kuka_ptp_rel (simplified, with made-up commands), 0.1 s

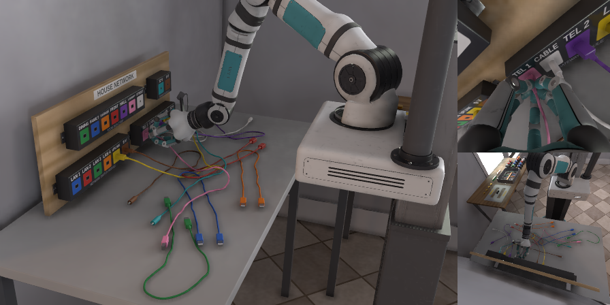R joints 27 57 106 147 48 11, 703 -219 65, 89 0 -46, -46 1 -89, 4, tips 0 -10 145, 13 -2 146, 4 10 144, -4 9 145, -12 -2 146. Torso joints 731. Base. Camera -9 1155 707, 29 -86 -41, -94 -33 3

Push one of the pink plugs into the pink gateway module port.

PTP_REL {A1 0.29, A2 -0.21, A3 0.80, A4 -0.06, A5 0.55, A6 -0.33}
GRIP(6.6)
SET_thumb({thumb_x 0.0, thumb_y -14.1, thumb_z 7.0})
SET_index({index_x 16.6, index_y -5.1, index_z 10.5})
SET_middle({middle_x 10.0, middle_y 14.5, middle_z 10.5})
SET_ring({ring_x -11.0, ring_y 14.5, ring_z 10.5})
SET_little({little_x -16.6, little_y -5.1, little_z 10.6})
SET_base({forward 0.6, left 0.0, turn_left 0.04})
